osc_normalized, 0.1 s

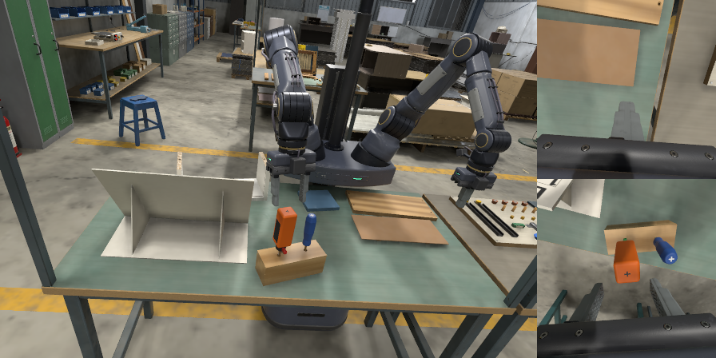R 590 -276 265, 19 7 -98, -33 94 0, 64. L 409 328 179, 0 0 -100, -1 100 0, 0. Base. Camera 1231 -397 682, -87 8 -49, 4 99 11

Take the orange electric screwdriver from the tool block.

[0.002, 0.009, -0.087, -0.007, 0.007, 0.007, -0.17, 0.000, 0.000, 0.000, 0.000, 0.000, 0.000, 1.00, 0.000, 0.000, 0.000]
